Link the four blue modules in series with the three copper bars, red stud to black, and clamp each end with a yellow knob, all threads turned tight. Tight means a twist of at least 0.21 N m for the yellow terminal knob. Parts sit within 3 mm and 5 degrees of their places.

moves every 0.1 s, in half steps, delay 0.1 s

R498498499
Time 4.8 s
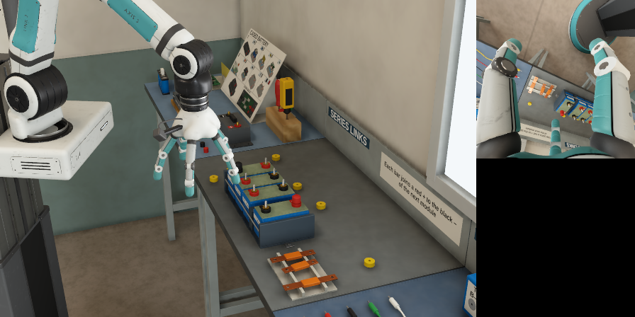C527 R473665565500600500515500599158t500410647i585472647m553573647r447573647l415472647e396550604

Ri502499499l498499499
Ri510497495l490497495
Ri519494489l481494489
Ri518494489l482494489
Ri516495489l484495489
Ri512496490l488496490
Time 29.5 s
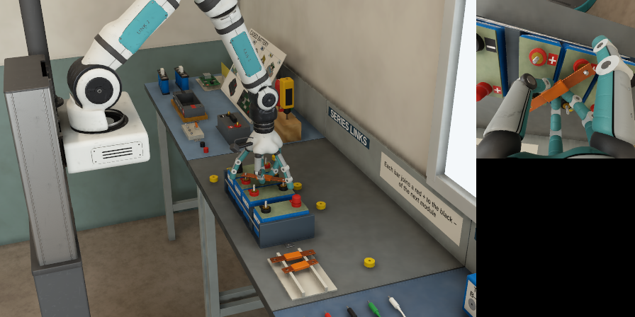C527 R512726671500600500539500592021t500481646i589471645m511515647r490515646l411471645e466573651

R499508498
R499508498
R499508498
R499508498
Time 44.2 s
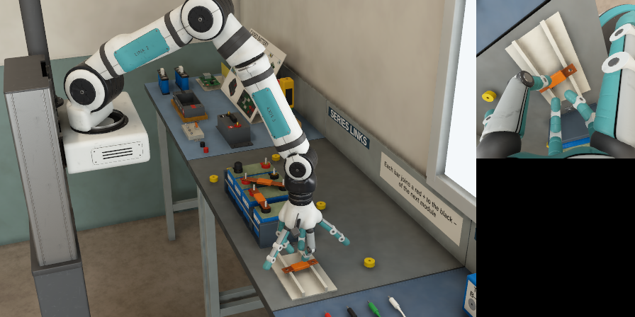C527 R532738592500600501458500591032t500475647i613463629m514520647r486519646l387464629e479589606

hold
hold
hold
R498498501
hold
R498498501
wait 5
R498514499498500499500
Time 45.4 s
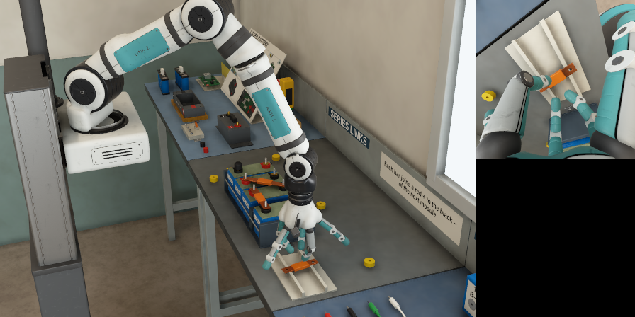C527 R532738593500600501458500591032t500475647i613464629m514520647r486519646l387464629e480589606

R498532499
R498542501
R498538501
R498526499
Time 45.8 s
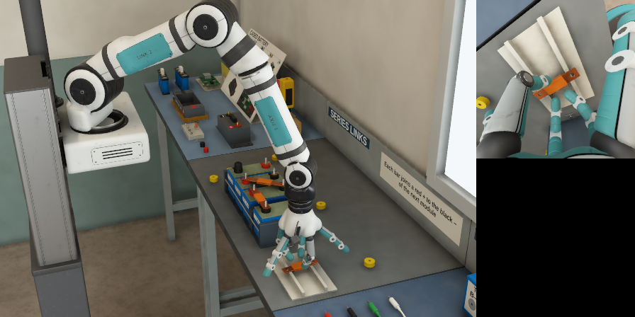C527 R532745593500600500458500591032t500475647i613464629m514520647r486519646l387464629e482593606

R498514499t500502500m499499500r501499500
R498506499t500505500m497496500r502496500
Rt500505500
Rt500505500m497496500r503496500
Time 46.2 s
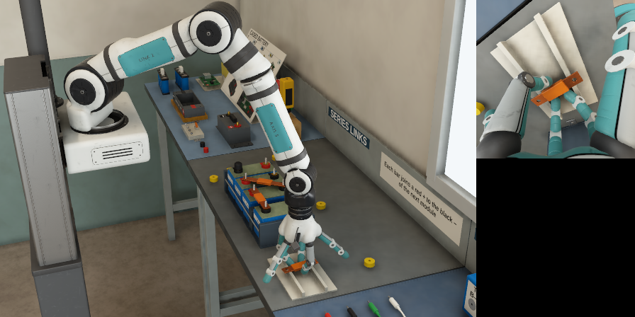C527 R532748592500600500458500591028t500478647i613464629m513518647r487518647l387464629e484596605

Rm497496500r503496500
Rt500503499i499500500m499498499r501499499
R498500501t500508496i497501503m496495497r503495497l503501503
Rt500513493i494502505m494492494r505492494l506502505
Rt500514492i494502505m493490494r506490494
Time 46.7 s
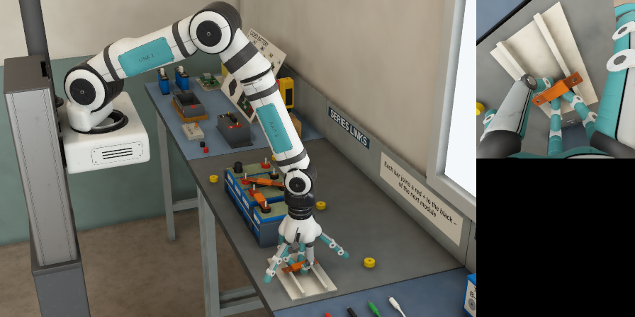C527 R532749593501600500458500591023t500481647i612464630m511516647r489516646l388464630e484596605

R498486501500496500500i494502505r506490494l506502505
R498466501500494500500i494502505m495490495l506502505
R497440512500488500500i494502505l506502505
R493418525499480502500i494502504l506502504
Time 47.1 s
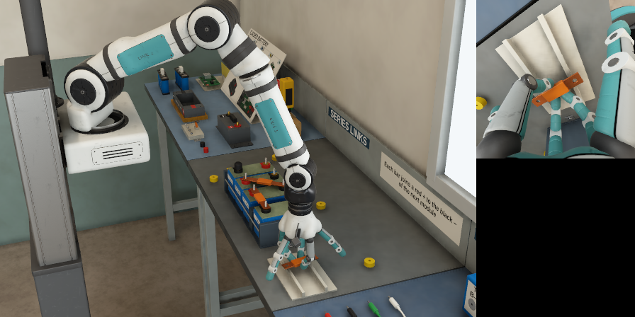C527 R531744593500600500455500589021t500482646i605466636m510516646r489515646l395466636e483594606

R492408545500472500500i494502504m495489494l506502504
R488414565500464500500i493502504r505490495l507502504
R484430583500462500500i493502504l507502504
R482446595499462502500
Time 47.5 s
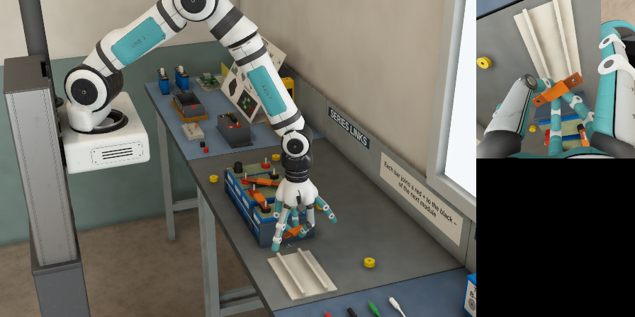C527 R530726604501600499436501577021t500482646i597469641m510516646r489515646l403469641e475580613

R482460603499460502500i495502503m496489494l506502503
R481470607502460501500
R479480606502460501500i496501502l504501502
R479488606502462501500
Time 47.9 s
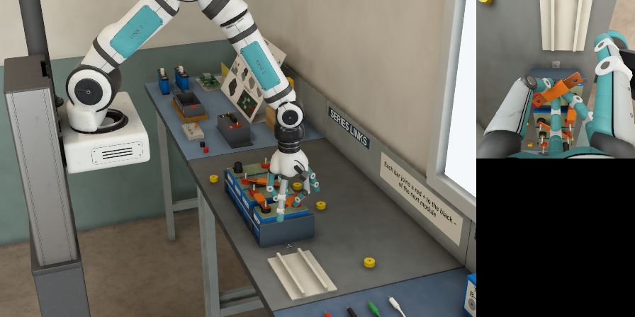C527 R526718627500600499416501555021t500481646i592471644m510515646r490515646l409471644e469572625

R481494609500462500500
R481498609500460500500
R481500609502460501500
R481500609502462501500
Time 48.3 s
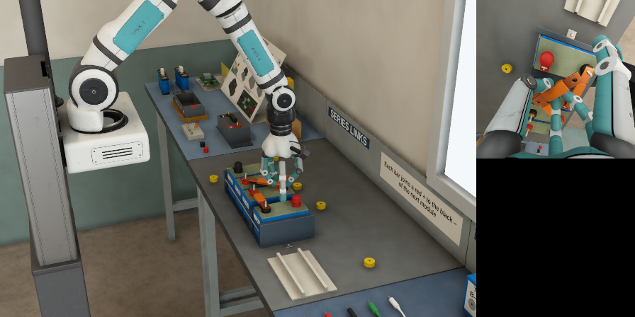C527 R522717650500600499404501527021t500481646i590471645m511515646r490515646l411471645e466570638

R481502607502462501500r504490495
R481502607502460501500
R482504605502460501500
R483506601502462501500
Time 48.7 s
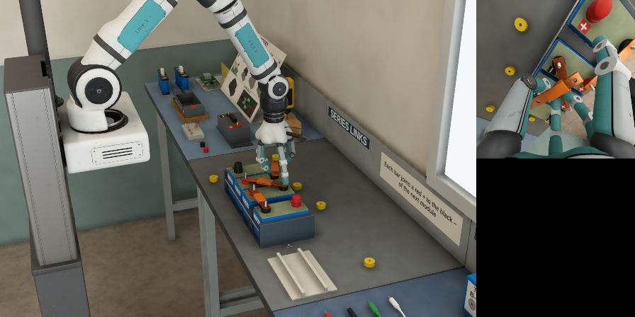C527 R518718674500600499400500498021t500481646i590471645m511515646r489515646l411471645e464572650

R484510583502466501500
R489510555502470501500m496489495r503489495
R494508529502478501500
R497506512500486500500
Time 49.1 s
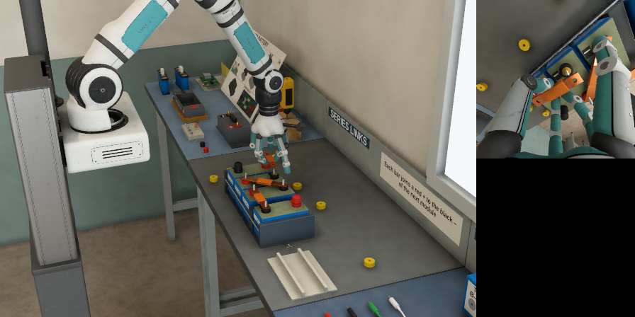C527 R516721690500600499403500474021t500481646i590471645m510515646r489515646l411471645e464575659

R497504503500492500500
hold
hold
hold
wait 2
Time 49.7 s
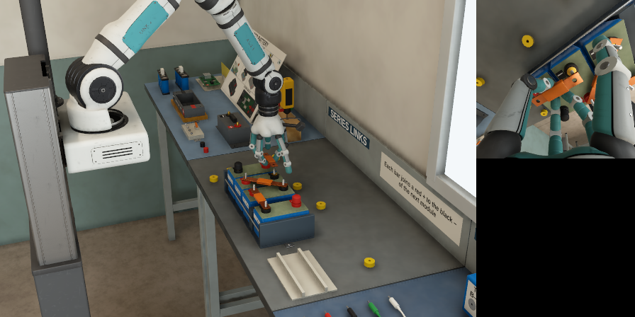C527 R515722692500600499405500469021t500481647i590471645m510515646r489515646l411471645e464577661

R499498496
R500498494t500514493m497489495
hold
hold
hold
